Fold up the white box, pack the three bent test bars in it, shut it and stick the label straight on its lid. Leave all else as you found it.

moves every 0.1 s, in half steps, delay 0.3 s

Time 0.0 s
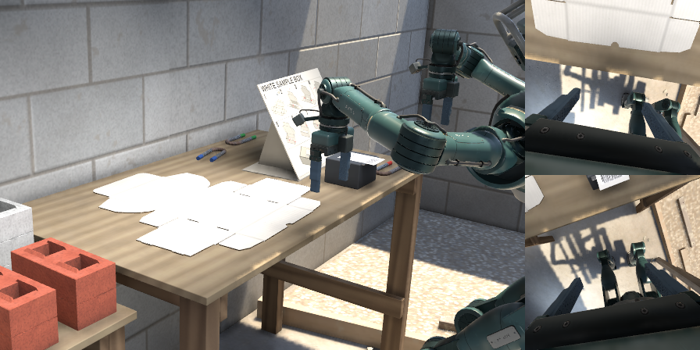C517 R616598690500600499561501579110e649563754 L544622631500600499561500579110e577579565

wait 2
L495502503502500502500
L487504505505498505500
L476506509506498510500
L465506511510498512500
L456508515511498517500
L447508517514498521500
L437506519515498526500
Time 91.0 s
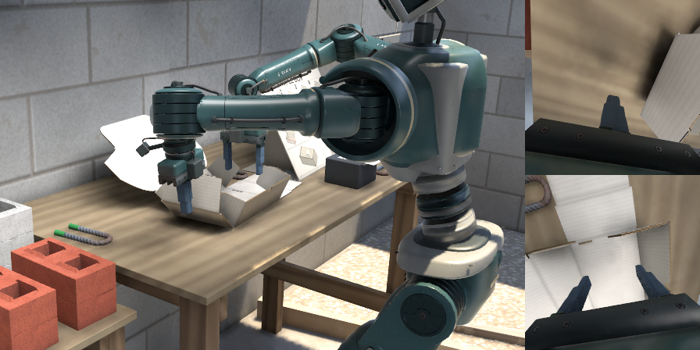C517 R494633683505600501589496455080e558549704 L464631608509599507547489588000e470560533

R498540500 L478444499500500508500
R500530500 L473452513502502509500
R500530500 L467464530502502509500
R500522500 L466482544502500511500
R500510498 L467494550502500511500
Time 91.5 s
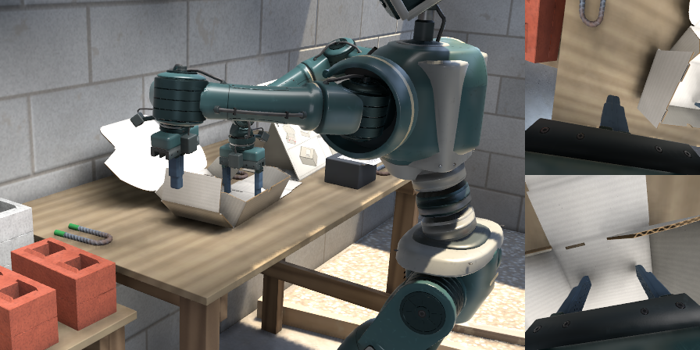C517 R494649684505600501589496455080e554558703 L459617607501600508548492587000e471553529

R499510484 L468500554502500509500
R497508465498502498500 L467500556502502509500
R496508450498502498500 L467500556502502509500
R499508447498502498500 L468500554502500511500
R499508447497502495500 L468500554502500511500
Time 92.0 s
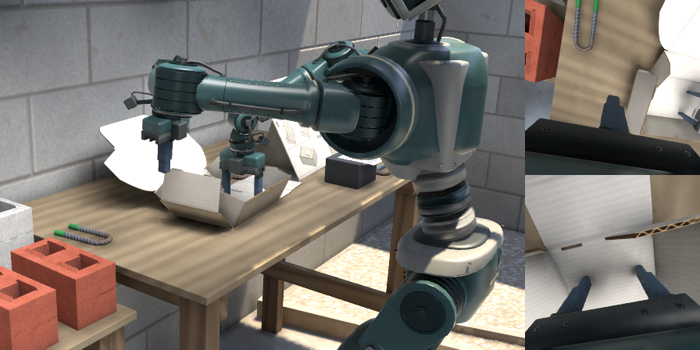C517 R494651682503600502589498454080e554559702 L450613619493599510549495587000e469551538

R499508449497502495500 L468502552502502509500
R497510446497502497500 L470508553502502509500
R497510446497502497500e475502474 L476518554502500511500
R500510445497502495500e475502472 L487532550502500511500e508506549
R499508449 L495542542502500509500e508508539
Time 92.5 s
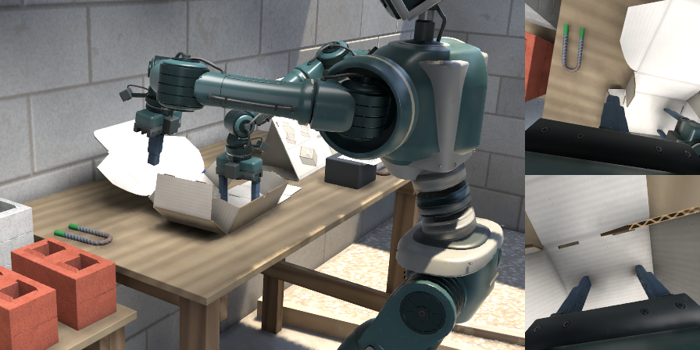C517 R492651670503600502587498451080e549559698 L442613633485598511551498586000e469552553

R502510462497500495500 L497528524e504510519
R502510480 L500514508
L498500502502500502500
hold
L498502500
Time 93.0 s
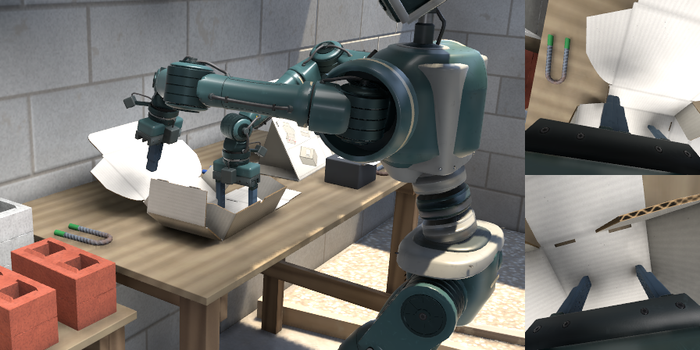C517 R491651660503600502586498449080e545559693 L440620643478597513551500586000e470555564

hold
hold
L498500498
L499500496
hold
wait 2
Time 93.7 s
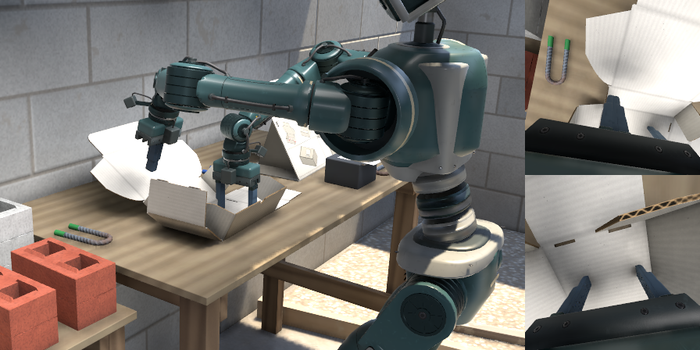C517 R491651660503600502586498449080e545559692 L440620643478597513551500586000e470555564

R505508497494496499500 L488516497
R505508503489494502500 L478532497
R507508508487494503500 L478544495498498500500
R506508510487494501500 L488542497
R506508510 L506538491500498500500
L522530484
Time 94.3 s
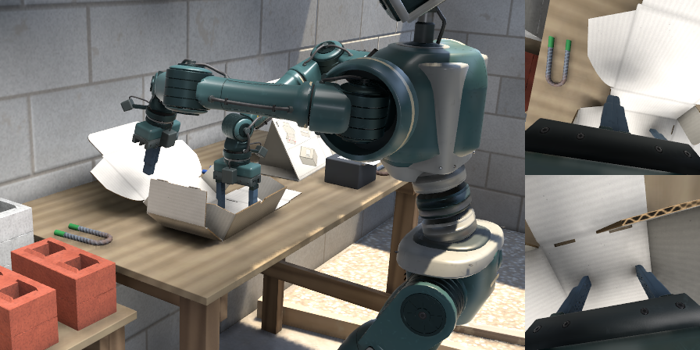C517 R491651660501600499587498450080e546559694 L437623642478597513551500586000e470556563

L526514483
L525500487
R503510505498502498500 L534494483
L544496475
L549502472
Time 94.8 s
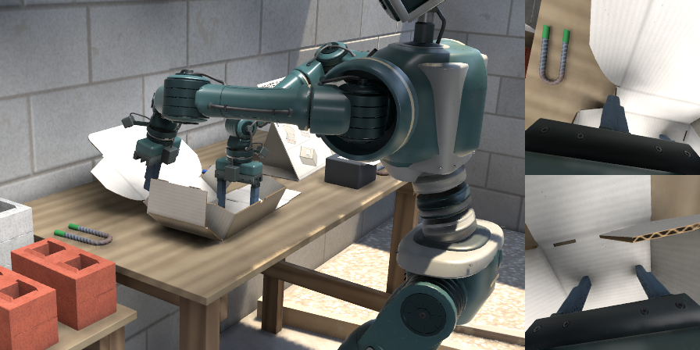C517 R491651661499600494588498453080e548560697 L439631639477597513550500587000e469560561

L547510473
L542516476
L533518480
L526518485
L519516490
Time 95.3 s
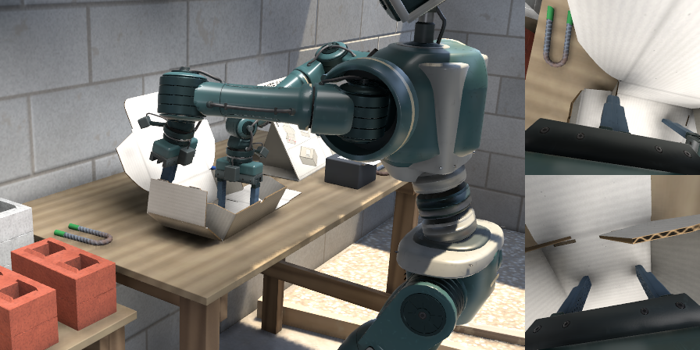C517 R491651661499600493588498453080e549560697 L450630633477596513550500587000e469557554

L511516494
L505518497
L502520498
L500522500
hold
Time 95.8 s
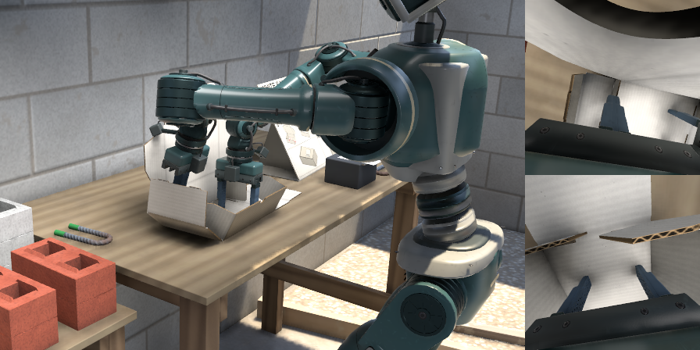C517 R491651661499600494588498453080e549560697 L456633629477596513550500587000e468558551

hold
R505474505501502494491 L498522500
R505438505504502493500 L498524498
R500412502503500495500
R500412500503500497500 L498524498
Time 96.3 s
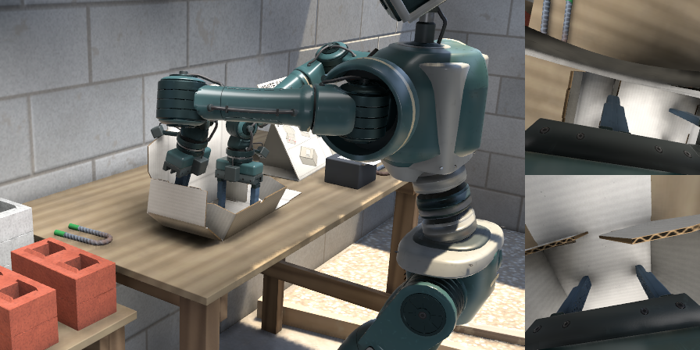C517 R491651661499600494588498453080e549560697 L457633629477596513550500587000e468559550

R505414505503500497500
R514418513505500497500
R532438530505500497500
R551464546505500495500e548464533
R563486557e557474539
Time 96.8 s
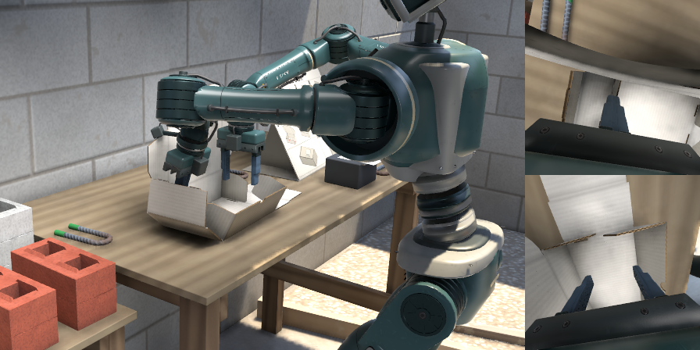C517 R493629662502600497588497453071e551548699 L457634629477596513550500587000e468559550

R560502554503500497500
R538524535
R511540515
R486536509
R472524514
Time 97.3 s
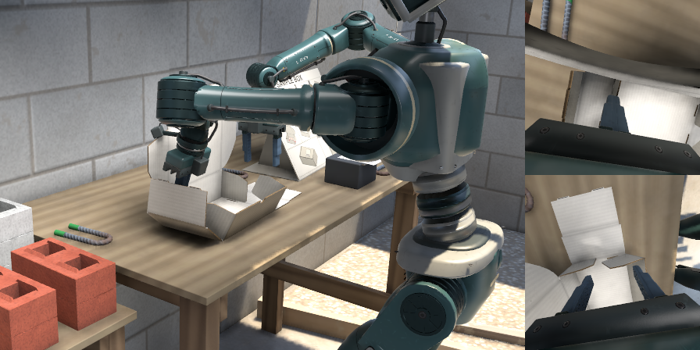C517 R507622674504600501588497452071e564540707 L457634629477596514550500587000e468559550

R466514517
R468514518
R468514518
R470516516
R481518510
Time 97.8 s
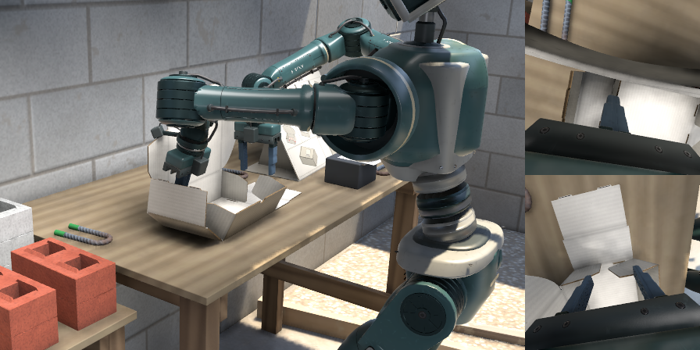C517 R502629677505600501588496453071e562545707 L457634629477596514550500587000e468559550

R493520505
R500524500
R500526498
R503526497
hold
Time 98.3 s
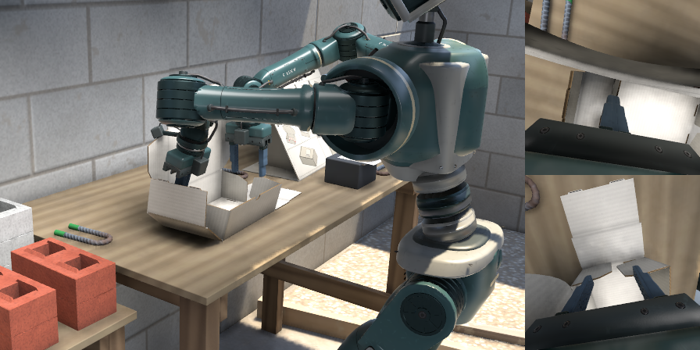C517 R497632680504600501588496452070e559548705 L457633629477596514550500587000e468559550

hold
hold
hold
R508518502502500498488
R507516506502500498478
